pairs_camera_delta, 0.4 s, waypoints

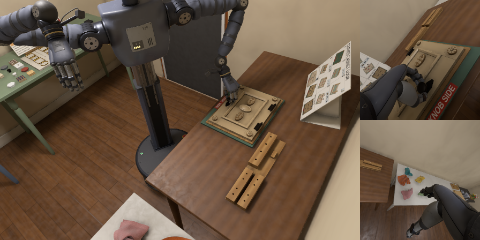R -360 -152 873, 11 68 72, 37 65 -67, 96, tips 15 -12 123, 21 106 124, 4 106 125, -13 107 122, -28 104 102. L 287 -123 1437, 13 67 73, -49 -59 64, 25, tips 15 -26 124, 24 -66 125, 6 -66 125, -10 -40 60, -21 -40 55. Base. Camera 1052, -11 -68 -72

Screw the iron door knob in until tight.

R: position x=+0 y=+1 z=+0 thumb thumb_x=+0 thumb_y=+0 thumb_z=+0 | L: position x=-1 y=+1 z=+0 rotation rx=+0.8 ry=+5.7 rz=+6.5 grip=+2 thumb thumb_x=+0 thumb_y=+1 thumb_z=+0 index index_x=+0 index_y=-2 index_z=+0 middle middle_x=+0 middle_y=-2 middle_z=+0 ring ring_x=+0 ring_y=+0 ring_z=+0 little little_x=+1 little_y=+0 little_z=-1 | base forward=+0 left=+0 turn_left=+0.0
